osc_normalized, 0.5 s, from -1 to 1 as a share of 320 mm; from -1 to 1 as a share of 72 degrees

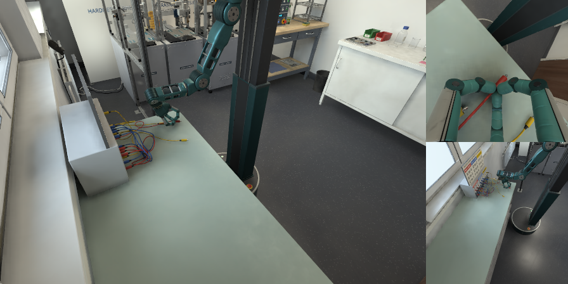R 376 -41 17, -56 17 -81, -15 94 29, 5, tips 0 -11 136, 9 5 134, -10 6 136. Base. Camera 770 1008 792, -41 -65 -64, -86 52 2

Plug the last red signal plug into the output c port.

[0.006, -0.003, 0.034, 0.000, 0.000, 0.000, 1.00, 0.000, 0.008, -0.004, -0.011, -0.006, -0.005, 0.012, -0.006, -0.008, 0.000, 0.000, 0.000]
